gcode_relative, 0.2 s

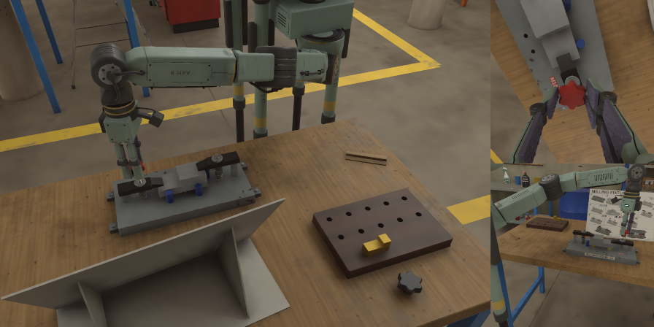R 460 -599 134, 0 0 -100, 92 -39 0, 40. Base. Camera 1218 -601 731, -72 26 -65, 36 93 -2

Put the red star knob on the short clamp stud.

G91 G1 X0.5 Y0.5 Z-7.2 A0.0 B0.0 C0.0 S29.3
